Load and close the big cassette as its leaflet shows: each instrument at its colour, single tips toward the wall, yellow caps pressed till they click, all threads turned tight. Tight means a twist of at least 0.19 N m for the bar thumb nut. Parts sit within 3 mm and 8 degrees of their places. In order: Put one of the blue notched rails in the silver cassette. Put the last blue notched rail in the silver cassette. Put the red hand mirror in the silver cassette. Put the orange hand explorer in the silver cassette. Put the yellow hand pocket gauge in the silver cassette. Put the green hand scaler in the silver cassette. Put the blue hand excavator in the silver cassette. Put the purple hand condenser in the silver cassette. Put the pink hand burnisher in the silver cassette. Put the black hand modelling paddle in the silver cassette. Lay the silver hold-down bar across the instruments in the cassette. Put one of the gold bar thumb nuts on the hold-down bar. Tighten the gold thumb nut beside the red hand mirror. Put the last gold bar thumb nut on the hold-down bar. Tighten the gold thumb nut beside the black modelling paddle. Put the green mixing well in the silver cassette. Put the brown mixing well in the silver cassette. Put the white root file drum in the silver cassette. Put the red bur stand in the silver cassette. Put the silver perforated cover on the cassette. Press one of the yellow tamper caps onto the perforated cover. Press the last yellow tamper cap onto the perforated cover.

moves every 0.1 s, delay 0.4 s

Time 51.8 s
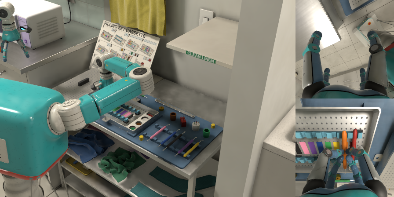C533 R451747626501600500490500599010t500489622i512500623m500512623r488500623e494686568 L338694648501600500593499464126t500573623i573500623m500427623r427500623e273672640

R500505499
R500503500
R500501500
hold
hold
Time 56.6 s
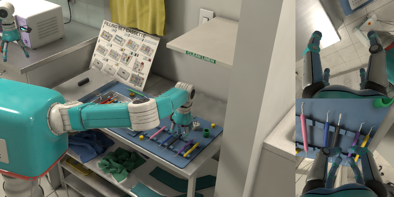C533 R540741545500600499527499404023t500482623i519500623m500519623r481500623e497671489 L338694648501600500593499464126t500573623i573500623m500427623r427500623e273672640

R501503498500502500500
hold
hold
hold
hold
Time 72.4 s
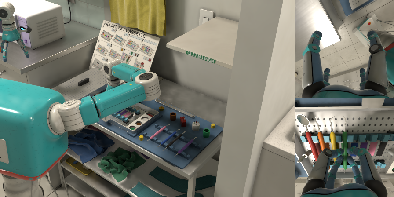C533 R460751618501600501509500400019t500485623i517500623m500518623r485500623e500687558 L338694648501600500593499464126t500573623i573500623m500427623r427500623e273672640

Rt500503499i495500498m500496498r504500498
Rt500506498i490500496m500492497r509500497
R499494499t500500501i501500500m500500501r499500500
R500487499r497500502
R505480494t500497501i505500502r495500502
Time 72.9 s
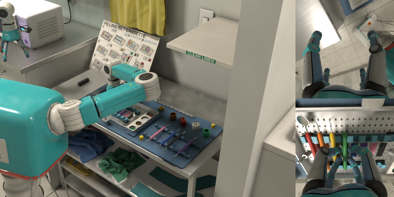C533 R461751619501600501509500400023t500482623i518500623m500518623r482500622e500687558 L338694648501600500593499464126t500573623i573500623m500427623r427500623e273672640

R514475486
R525478475m500501500e511484466
R536487464
R542494457
R545497455
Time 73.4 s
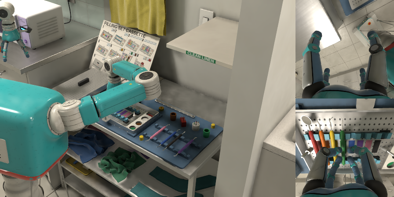C533 R463744616501600501509501400023t500482623i518500623m500518623r482500623e502683554 L338694648501600499593499464126t500573623i573500623m500427623r427500623e273672640

R545498455
R546499455
R546499455
R546498455
R545498456499499501500
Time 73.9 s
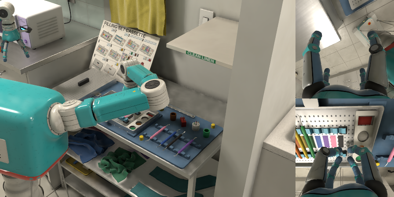C533 R486741594501600501509501400023t500482623i518500623m500518623r481500623e507678524 L338694648501600499593499464126t500573623i573500623m500427623r427500623e273672640

R544499457
R540502461
R533505468500500499500
R524508477
R514510486
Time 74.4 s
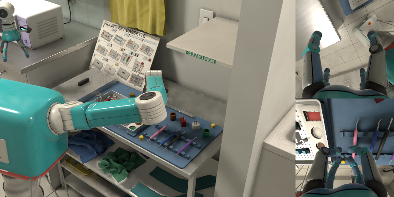C533 R512740570500600500510500400023t500482623i518500623m500518623r481500623e502673499 L338694648501600499593499464126t500573623i573500623m500427623r427500623e273672640

R507508493
hold
R500500500
hold
hold
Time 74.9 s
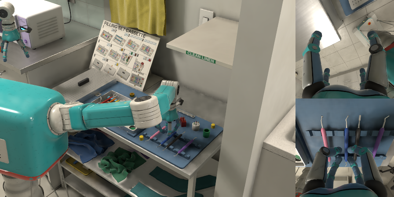C533 R523745558501600499510499400023t500482623i518500623m500518623r481500623e499671493 L338694648501600500593499464126t500573623i573500623m500427623r427500623e273672640

hold
R500503500
R501508500
R502511499500500501500
R501510499
R500507500
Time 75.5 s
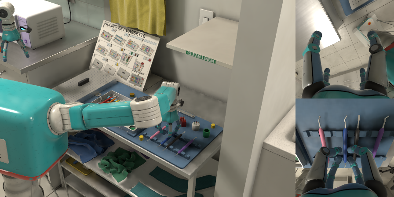C533 R523746559501600499510499400023t500482623i518500623m500518623r481500623e499672493 L338694648501600500593499464126t500573623i573500623m500427623r427500623e273672640

R500504500
R500502500
hold
hold
hold
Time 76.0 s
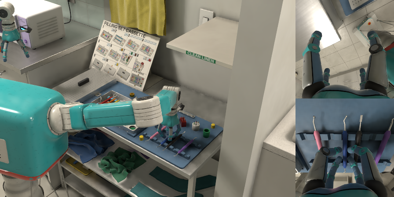C533 R524751559500600499510499400023t500482623i518500623m500518623r481500623e500672495 L338694648501600500593499464126t500573623i573500623m500427623r427500623e273672640

Rt500505500i495500500m500495500r505500500
hold
Rt500505500i495500500m500495500r505500500
Rt500505500i495500500m500494500r505500500
Rt500499500i499500500m500499500r505500500
Rt500503499i496500498m500495498r504500498
Rt500506496i490500495m500490494r509500495
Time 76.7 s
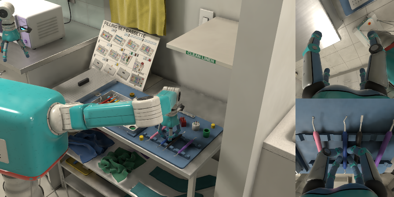C533 R524752559500600499510499400016t500486623i515500623m500515624r485500623e500673495 L338694648501600500593499464126t500573623i573500623m500427623r427500623e273672640

Ri491500495r508500495
R499495499
R499488499t500505497i491500495m500491495r509500495
R496479503t500506498i490500495m500489495r510500495
R489473510t500507497i489500494m500488494r512500494
R478475520i487500493m500487493r513500493
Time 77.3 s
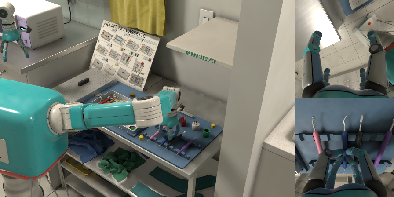C533 R524751559500600499510499400011t500488622i512500623m500513623r488500623e500672495 L338694648501600500593499464126t500573623i573500623m500427623r427500623e273672640

R466484531t500508496i486500492m500485492r514500492
R459492539t500509495i485500491m500484491r515500491
R456496542
R454498542e512508542
R454498542e510508547
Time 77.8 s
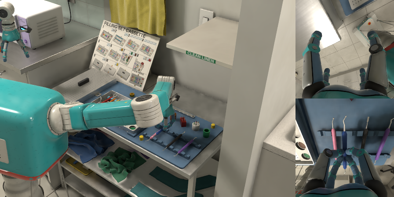C533 R515740567500600500510500400010t500489622i512500623m500512623r488500623e501672497 L338694648501600500593499464126t500573623i573500623m500427623r427500623e273672640

R455497543e507508551
R455500542500500500500e503508555
R455499542e498506556
R456500540
R462503535
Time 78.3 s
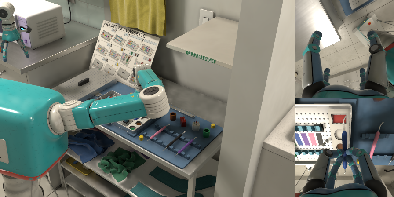C533 R490740591500600500510500400010t500489622i512500623m500512623r488500623e507677521 L338694648501600500593499464126t500573623i573500623m500427623r427500623e273672640

R469507529
R479511519
R490513509
R497510502
R499504500
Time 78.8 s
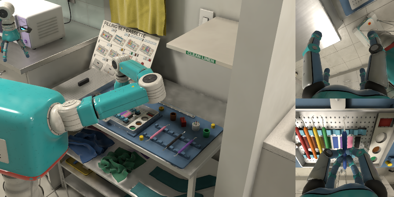C533 R468742612501600500510500400010t500489622i512500623m500512623r488500623e503681549 L338694648501600500593499464126t500573623i573500623m500427623r427500623e273672640

hold
hold
hold
R500502499
R500506498500501500500
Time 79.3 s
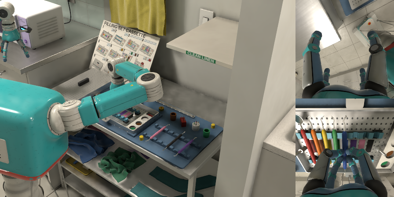C533 R465746614501600500510500400010t500489622i512500623m500512623r488500623e502684553 L338694648501600500593499464126t500573623i573500623m500427623r427500623e273672640

R500508498t500508496i484500491r516500491
R500507499
R500505499
R500503500
hold
R500499499
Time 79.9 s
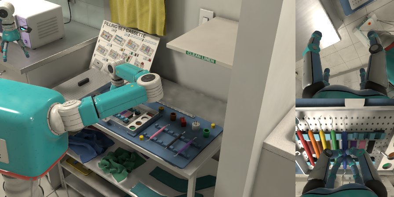C533 R465749614501600500509500400010t500489622i512500623m500512623r488500623e503685553 L338694648501600500593499464126t500573623i573500623m500427623r427500623e273672640

hold
hold
Rt500506497i488501493m500487493r512501493
Rt500502499i496500498m500496498r504500498
Rt500499500i501500500m500501500r499500500
Rt500498500i502500500m500502500r498500500
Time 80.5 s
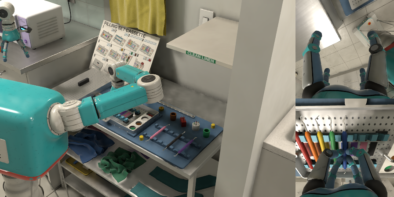C533 R465751614500600500509500400010t500489622i512500623m500512623r488500623e503686553 L338694648501600500593499464126t500573623i573500623m500427623r427500623e273672640

Rt500497500i504500500m500503500r497500500
Rt500496500i504500500m500504500r496500500
Rm500504500
Rr497500500
Rt500498500
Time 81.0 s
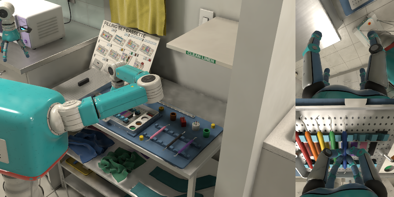C533 R465751614500600500509500400014t500487622i514500623m500514623r486500623e503686553 L338694648501600500593499464126t500573623i573500623m500427623r427500623e273672640

Ri501500500
Rr499500500
hold
Rt500499501i501500500
R499492499
R501485498
R508480492
R516479484
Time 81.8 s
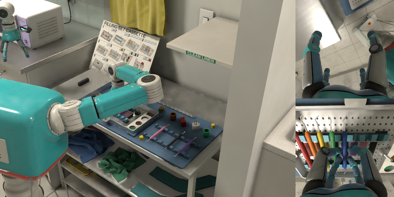C533 R465751614500600500509500400023t500482622i518500623m500518623r482500623e503686553 L338694648501600500593499464126t500573623i573500623m500427623r427500623e273672640

R527484473
R535491465
R540496461500499500500
R542497460
R543498459
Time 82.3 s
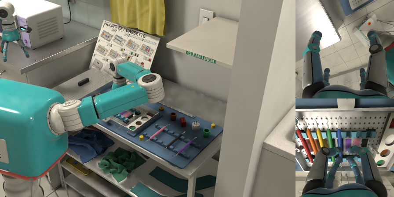C533 R470743609501600500509500400023t500481623i519500623m500518623r482500623e505682543 L338694648501600499593499464126t500573623i573500623m500427623r427500623e273672640

R543499459
R543499460
R543499460
R543499459500499500500
R543498459
